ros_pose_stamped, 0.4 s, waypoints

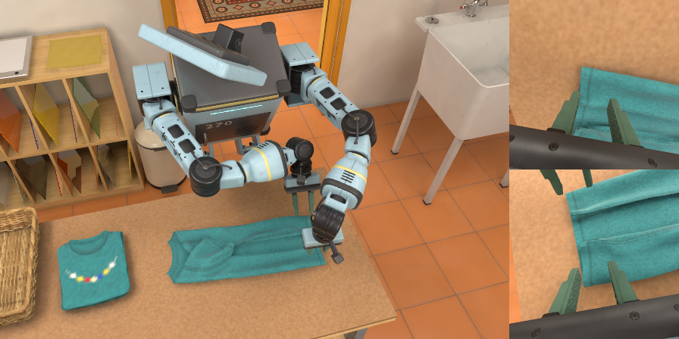R 450 154 859, 53 -4 -85, -10 -100 -1, 39. L 600 145 858, -18 2 -98, -11 -99 0, 39. Base. Camera 1260 -228 2048, -64 17 -75, 26 97 0
right_pose: {position: {x: 0.4504, y: 0.1539, z: 0.8591}, orientation: {x: 0.959, y: -0.049, z: 0.278, w: 0.008}}
right_gripper: {position: 0.0385}
left_pose: {position: {x: 0.5999, y: 0.1453, z: 0.8581}, orientation: {x: -0.995, y: 0.053, z: 0.090, w: 0.006}}
left_gripper: {position: 0.0387}
base: {forward: 0.0000, left: 0.0000, turn_left: 0.000}

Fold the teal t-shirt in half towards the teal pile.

right_pose: {position: {x: 0.4533, y: 0.1548, z: 0.8216}, orientation: {x: 0.959, y: -0.048, z: 0.278, w: 0.006}}
left_pose: {position: {x: 0.5998, y: 0.1446, z: 0.8205}, orientation: {x: -0.995, y: 0.052, z: 0.090, w: 0.006}}
base: {forward: 0.0001, left: 0.0000, turn_left: 0.000}
